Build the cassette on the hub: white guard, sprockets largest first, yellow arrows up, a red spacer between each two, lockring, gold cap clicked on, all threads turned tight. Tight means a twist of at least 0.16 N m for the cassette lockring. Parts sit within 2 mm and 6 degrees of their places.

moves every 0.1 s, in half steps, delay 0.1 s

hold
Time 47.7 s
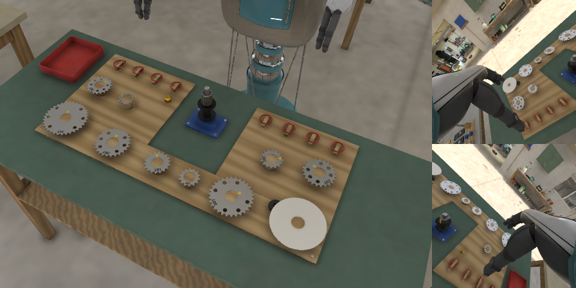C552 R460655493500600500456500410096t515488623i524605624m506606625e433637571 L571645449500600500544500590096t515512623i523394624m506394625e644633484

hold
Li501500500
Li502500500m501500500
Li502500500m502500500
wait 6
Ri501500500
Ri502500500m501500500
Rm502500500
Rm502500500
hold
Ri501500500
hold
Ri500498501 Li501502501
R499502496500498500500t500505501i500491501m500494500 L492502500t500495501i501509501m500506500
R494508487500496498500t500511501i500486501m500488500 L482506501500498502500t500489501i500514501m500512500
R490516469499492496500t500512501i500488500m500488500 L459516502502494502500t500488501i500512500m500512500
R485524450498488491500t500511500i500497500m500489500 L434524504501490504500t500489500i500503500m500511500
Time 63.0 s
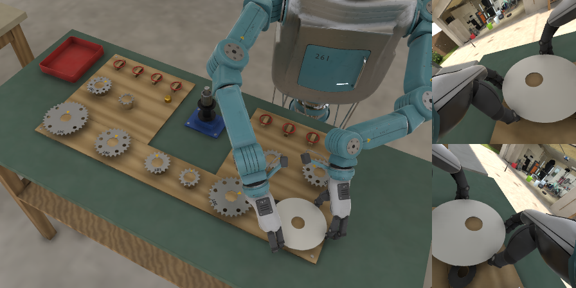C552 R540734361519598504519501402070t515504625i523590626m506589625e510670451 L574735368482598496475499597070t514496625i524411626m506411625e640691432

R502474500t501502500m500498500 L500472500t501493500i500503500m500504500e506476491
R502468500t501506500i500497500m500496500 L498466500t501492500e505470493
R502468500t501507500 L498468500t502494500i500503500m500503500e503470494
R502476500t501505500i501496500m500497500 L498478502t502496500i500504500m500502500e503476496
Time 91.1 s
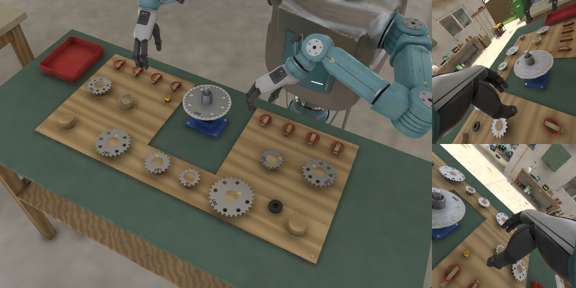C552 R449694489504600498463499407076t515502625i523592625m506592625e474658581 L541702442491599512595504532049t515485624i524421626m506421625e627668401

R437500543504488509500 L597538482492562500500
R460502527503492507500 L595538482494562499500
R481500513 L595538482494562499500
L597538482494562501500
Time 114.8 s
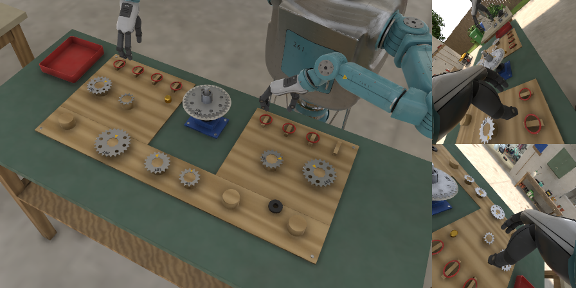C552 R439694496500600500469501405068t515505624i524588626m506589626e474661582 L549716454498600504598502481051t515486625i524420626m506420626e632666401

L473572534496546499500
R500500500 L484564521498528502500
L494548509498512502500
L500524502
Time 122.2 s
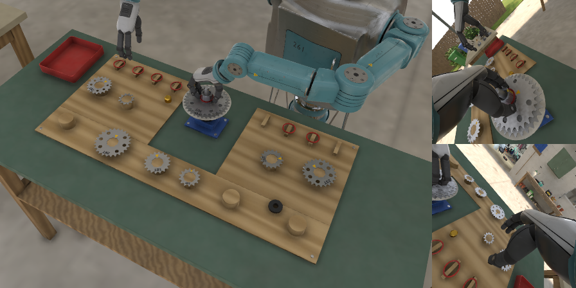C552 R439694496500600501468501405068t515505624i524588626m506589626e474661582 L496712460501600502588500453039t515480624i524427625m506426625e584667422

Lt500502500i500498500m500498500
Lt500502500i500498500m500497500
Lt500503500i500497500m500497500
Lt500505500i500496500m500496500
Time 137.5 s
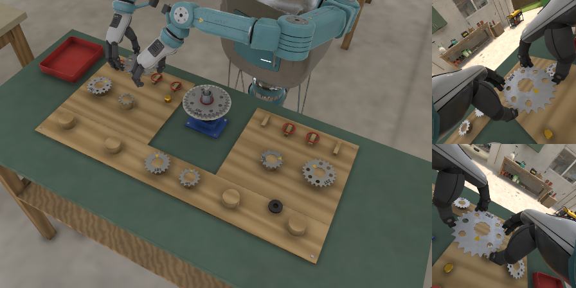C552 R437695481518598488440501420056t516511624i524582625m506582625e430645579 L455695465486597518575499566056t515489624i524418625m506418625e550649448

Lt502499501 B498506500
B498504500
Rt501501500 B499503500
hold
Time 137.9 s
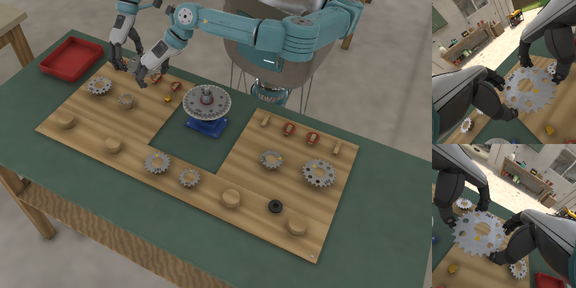C552 R439695481518598488440501420056t515511624i523582625m506582625e432644579 L457695464486597518575499566056t515489624i524418625m506418625e552649447

Rt501502501
Ri501499500 L500500500 B499501500
Lt503498500 B498503500
B498505500
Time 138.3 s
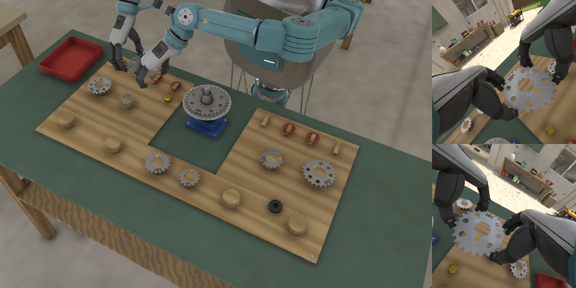C552 R440695481518598488440501420056t515511625i524582625m506582625e433645579 L458696464486597518575499566056t515489624i524418625m506418625e553649447

B498506500
B497507500
B497508500
Rt502501499 B497508500
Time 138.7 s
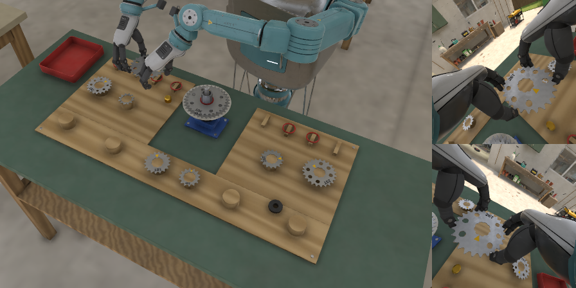C552 R442695480518598488440502420056t515511625i524582625m506582625e435645578 L460696463486597518575499566056t515489624i524418625m506418625e555649446

B497509500
B497509500
Ri500500501 Li499500500 B496509500
Rt502501500 B496509501
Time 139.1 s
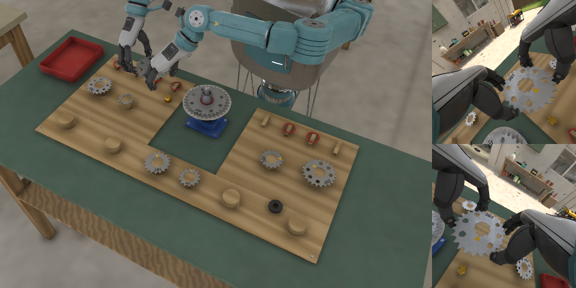C552 R446695478518598488440501420056t515512624i524582625m506582625e439645577 L464696461486597518575499566056t515489624i524418625m506418625e559649445

Ri500499500 B497509501
Lt502499500i500500501 B497508500
Li501500501 B497507500
Li501500500 B498506500
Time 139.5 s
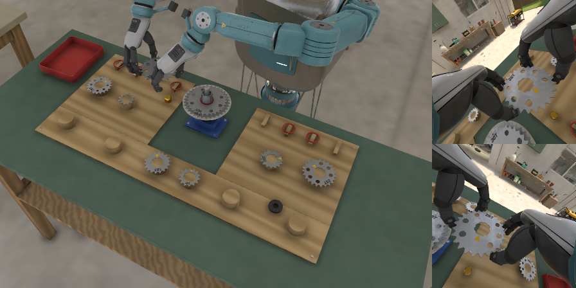C552 R451695477518598488440501420056t515512624i524582626m506582625e443645575 L469696460486597518575499566056t515489624i523417626m506418625e563649444

B499505500
B499503500
B499502500
hold
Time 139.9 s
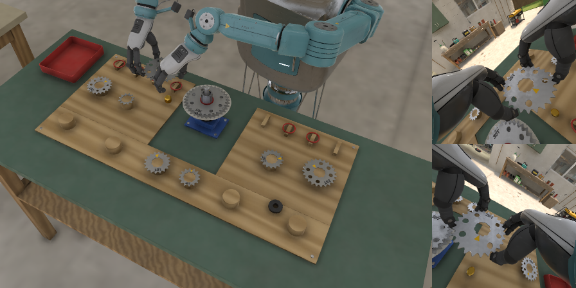C552 R452695476518598488440502420056t515512624i524582626m506582625e445645574 L470696459486597518575499566056t515489624i524417626m506418625e566649443

Ri500499499 Li500501499 B500501500
Rt502500501 B499502500
B498504500
B498505500
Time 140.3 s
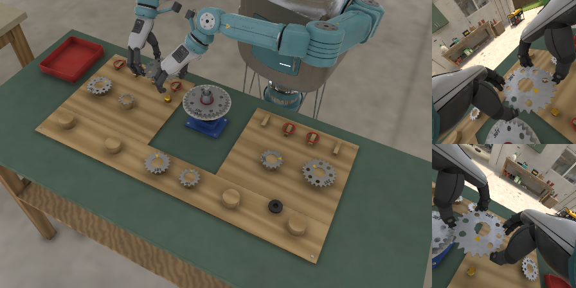C552 R453695476518598488440502420056t515511624i524582625m506582625e446645574 L471696459486597518575499566056t515489624i524418625m506418625e566649443

B498506500
Ri500500501 Lt501499501i500500501 B497508500
B497509500
B497509500
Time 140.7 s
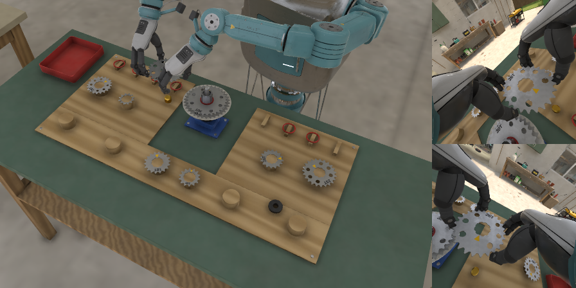C552 R457695475518598488441501420057t515511625i524583625m506582625e450645573 L475696458486597518575499566056t515489625i524417625m506418625e570649442

Lt502498500 B497509500
Rt503501499 Lt501500500m500501500 B496509500
Rt503502499 Lt501500499i500501500 B496509500
B497509501
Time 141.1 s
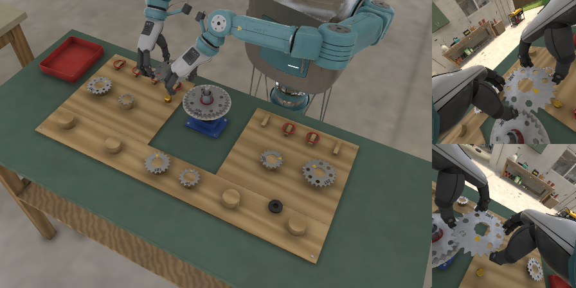C552 R461695474518598488441501420056t516511624i524583626m506582625e454645572 L479696457486597518575499566056t514489625i524418626m506418625e574649441

Rt502501500 B497508501
B497507500
Lt501500500 B498506500
Rt501501500i500499499 B498505500
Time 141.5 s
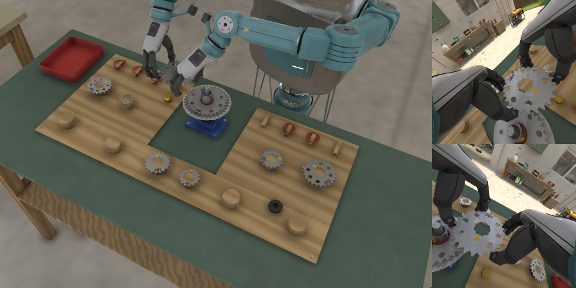C552 R464695473518598488441501420056t516511624i524582626m506582625e456645571 L482696456486597518575499566056t514489624i524418626m506419625e577649440

Lt501501500 B498504500
B499503500
hold
Lm500499500 B498507500
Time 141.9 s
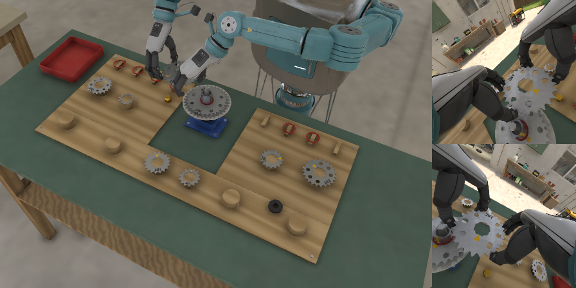C552 R466695472518598488441501420056t516511624i524582625m506582625e458644570 L484695455486597518575499566057t514490624i524418626m506419625e579649439

Li500499500 B492520500
R504498499500500500500t501501501i500500501 B487533500
Lt501499501i500500499m500501500 B485540501
Li500501500 B486538501
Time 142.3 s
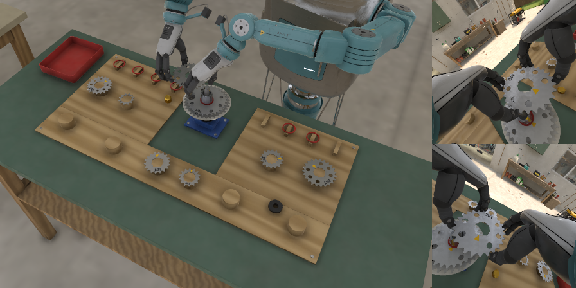C552 R479695468519598488441501419056t515511625i524582626m506582625e471645566 L497695451486597518575499566058t514491624i524417625m506418625e592649435

Lt501497500i500502500m500502500 B490527501
hold
hold
Lt501499500
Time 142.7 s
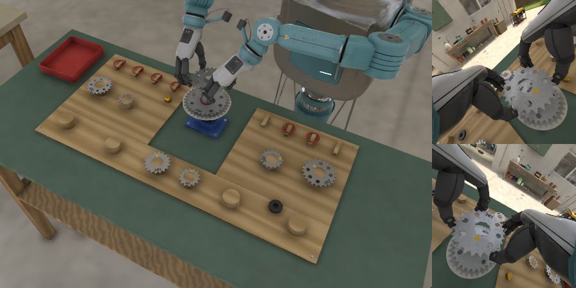C552 R487695465518598488441501419056t515511625i524582626m506582625e479645563 L505695448486597518575499566055t514489624i524418625m506420625e600649433

Rt500501499 Lt501500500
hold
Ri500500499 Lt501501500i500501500m500499500
hold
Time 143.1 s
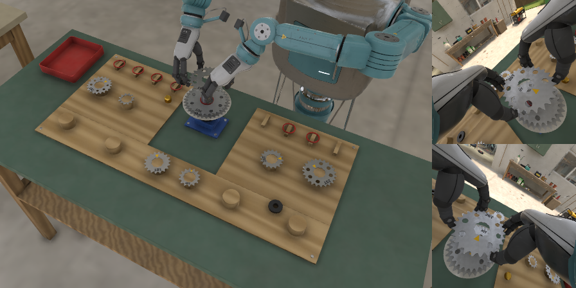C552 R486695466519598488441501419056t515512624i524582626m506582625e478645564 L504695449486597518575499566055t514489624i524418625m506420625e599649433

hold
hold
R500512502 L500512502
R499528506 L497528506
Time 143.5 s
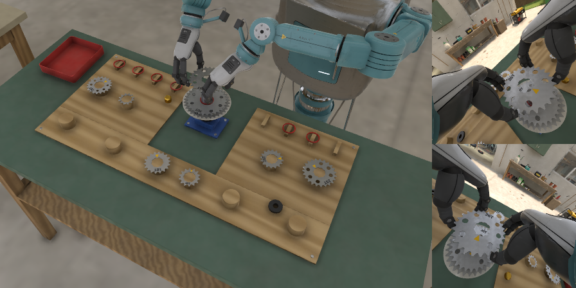C552 R486696466518598488441501419055t515512624i524582625m506582625e478645564 L504696449486597518575499566056t514490624i524418625m506419625e599649433

R499544506500502500500t501500501i500500501 L497546504500502500500
R500552502 L500552502
R500546500 L500544500
R500532500 L500532500
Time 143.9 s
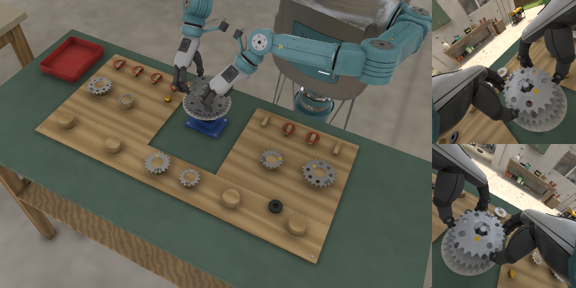C552 R486705466518598488440502420056t515511625i524583626m506582625e477648564 L504705450486597518575499566057t514490624i523418625m506419625e599653432

R500516500t502501500 L500516502
L500506502
hold
hold
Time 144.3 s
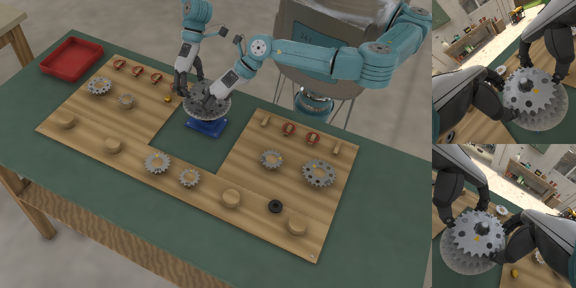C552 R486708466518598488440501420056t515511625i524582626m506582625e476650563 L504708450486597518575499566057t514490624i523418625m506419625e598656432

hold
Rt501501499
hold
L498498502
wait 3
R500504500 L500504500
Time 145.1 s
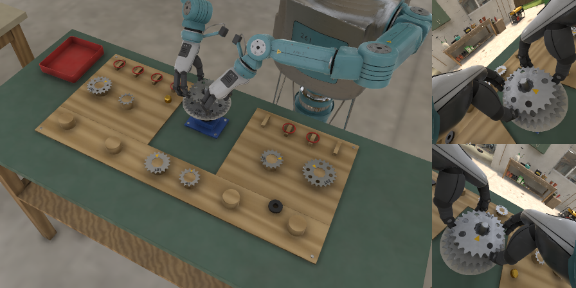C552 R486708466518598488440501420056t515511624i524582626m506582625e477650563 L503708450486597518575499566057t514490624i523418625m506419625e598656432

R498508502498500500500 L498506502498500500500
R498510500t502501501 L498508502
R500508500 L498506500
L500506500
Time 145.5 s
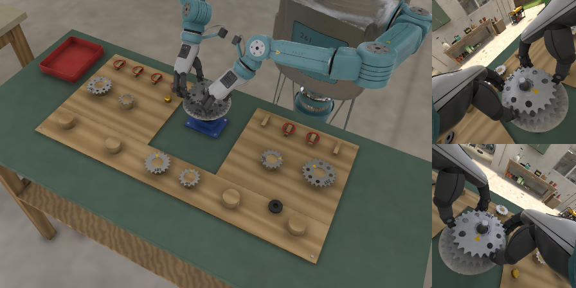C552 R485710467519597487440501420056t515511624i524582626m506582625e476651564 L503710450486598517575499566057t514490624i523418625m506419625e598656432

R502502500
R500502500
hold
hold
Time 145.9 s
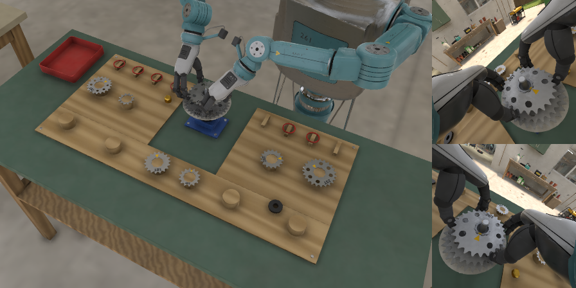C552 R485710467519597487440501420056t515511625i524582626m506582625e476651564 L503710450486598517575499566057t514490624i523418625m506419625e598657432

Ri500500499 L500500500
L500502500
R500506500 L500506500
R500510500t501497500i501503500m500503500 L502510500e500498500
R500508502e502494498 L502508498t501500500
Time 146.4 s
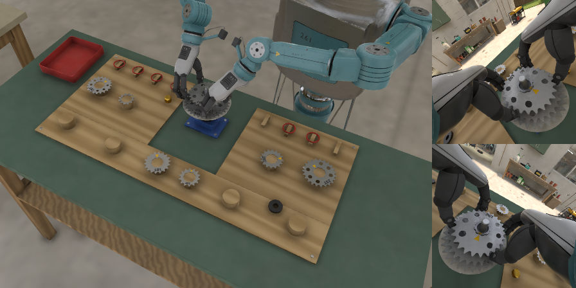C552 R485711467519597487440501420056t515511625i524583625m506582625e476652564 L503711450486598517575499566057t514490624i523418625m506419625e597657432

R497502504t501497499i500502500e502492502 L505504497t500501500i500499500
R495500503e499502504 L505500495t500502500i500498500m500498500
R493500505t501499500e499504506 L505498495t500503500i500497500m500497500
R493502507e501500506 L505502495
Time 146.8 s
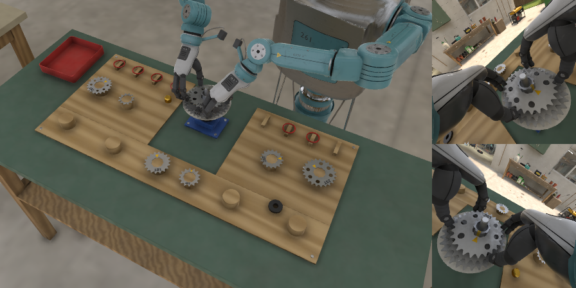C552 R485712467519597487440501420062t516508624i524585625m506585625e476651564 L504712449486598517575499566060t514492624i523416625m506417625e598656432

R495500505t499500500e500498508 L505500493t500501500
Rt499501500e499504506 Lt500499500i500499500m500498500
hold
Lt501499500
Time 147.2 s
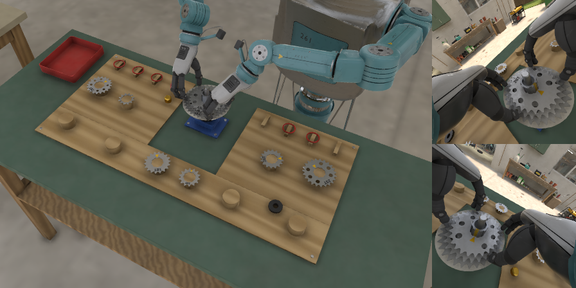C552 R484712468518597487440501420062t515508624i524585625m506585625e476652565 L505712448486598517575499566062t514492624i523415625m506415625e599657431

L500502500
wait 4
L502502500
hold
L500500500
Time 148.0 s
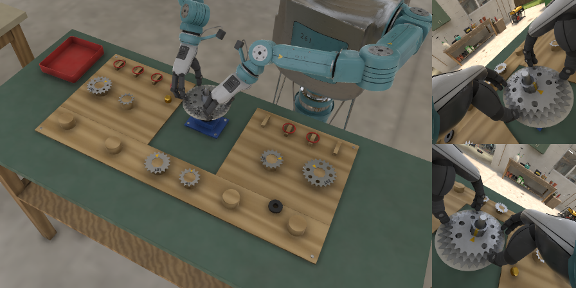C552 R484712468519597487440501420062t515508624i524585625m506585625e476652565 L505712448486598517575499566062t515492624i523415625m506415625e599657431

hold
R500492500 L500490500
R500476500 L500472500
R498450502 L504444499500502500500t500494500i500505500m500505500
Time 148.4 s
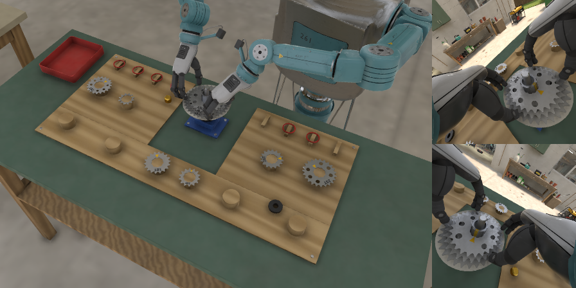C552 R484710468519597487440501420062t515508624i524585625m506585625e476652565 L505711448486598517575499566062t515492624i523415625m506415625e599656431

R493426507 L513420498498506500500
R480424521501494504500e509476526 L535424499498516500500t500499500i501500500m500501500e539460485
R462446542505488507500 L568454495494530501500t500497500i500501500m500501500e572472463
R441470562506484509500 L598492490492546500500t500499500i500502500m500502500e600498446
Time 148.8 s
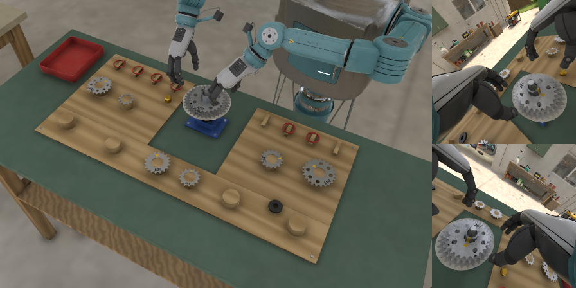C552 R481696471517598488443500418062t515508624i524585625m506585625e477648569 L511696448487598517581500559055t515488624i524418625m506418625e604650429

R424488577506482511500 L614524487490556498500t500498500i500502500m500502500e615520443
R416498586506480513500 L622544489490562498500t500498500i500502500
R414502589508478514500 L622556489490564500500t500499500i500501500
R416500586507478516500 L622560489490562500500
